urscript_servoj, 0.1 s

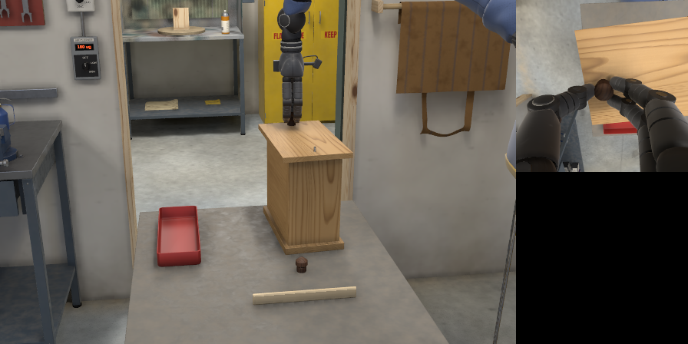R joints 128 46 -129 110 -72 21 53, 721 -332 305, -1 2 -100, -10 99 2, 19, tips 0 -21 177, 15 21 178, -15 19 178. Torso joints 793. Base. Camera 668 1509 797, 8 -94 -34, -100 -8 -1
servoj([2.2300, 0.8013, -2.2462, 1.9248, -1.2480, 0.3609, 0.9274])
rq_move(224)
set_thumb([0.000, -0.021, 0.177])
set_index([0.015, 0.021, 0.178])
set_middle([-0.015, 0.019, 0.178])
set_torso([0.793])
set_base([0.000, 0.000, 0.0000])

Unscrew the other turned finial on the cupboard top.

servoj([2.2389, 0.7959, -2.2605, 1.9246, -1.2350, 0.3656, 0.5197])
rq_move(248)
set_thumb([0.000, -0.012, 0.174])
set_index([0.015, 0.012, 0.175])
set_middle([-0.015, 0.013, 0.176])
set_base([0.000, 0.000, 0.0003])
